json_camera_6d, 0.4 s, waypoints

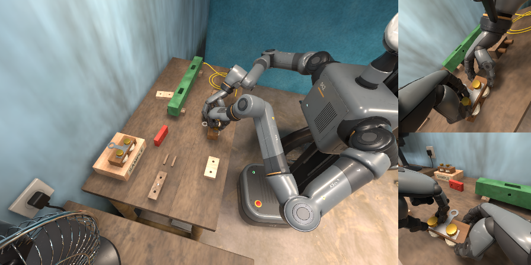R 72 -68 887, 5 96 29, -100 3 9, 43, tips 17 17 123, 26 77 124, 6 77 125, -14 43 56. L 78 -28 815, -7 62 78, 83 47 -30, 19, tips 17 -29 123, 25 -64 124, 6 -65 124, -13 -42 56. Base. Camera 674, 6 -62 -78
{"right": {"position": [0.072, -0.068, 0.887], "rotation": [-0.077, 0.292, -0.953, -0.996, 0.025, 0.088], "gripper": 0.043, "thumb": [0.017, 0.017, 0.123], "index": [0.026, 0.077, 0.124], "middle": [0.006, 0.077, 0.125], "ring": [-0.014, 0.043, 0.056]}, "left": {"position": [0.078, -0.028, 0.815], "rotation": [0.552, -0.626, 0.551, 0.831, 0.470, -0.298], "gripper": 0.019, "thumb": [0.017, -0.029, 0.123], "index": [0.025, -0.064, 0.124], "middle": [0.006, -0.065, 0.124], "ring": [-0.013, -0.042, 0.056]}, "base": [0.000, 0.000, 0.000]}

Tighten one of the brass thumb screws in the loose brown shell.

{"right": {"position": [0.073, -0.068, 0.887], "rotation": [-0.078, 0.292, -0.953, -0.996, 0.027, 0.090], "gripper": 0.028, "thumb": [0.019, 0.041, 0.118], "index": [0.025, 0.065, 0.122], "middle": [0.006, 0.064, 0.121], "ring": [-0.013, 0.043, 0.056]}, "left": {"position": [0.078, -0.028, 0.815], "rotation": [0.552, -0.626, 0.551, 0.831, 0.470, -0.298], "gripper": 0.034, "thumb": [0.017, -0.021, 0.123], "index": [0.026, -0.072, 0.124], "middle": [0.006, -0.072, 0.124], "ring": [-0.013, -0.040, 0.063]}, "base": [0.000, 0.000, 0.000]}
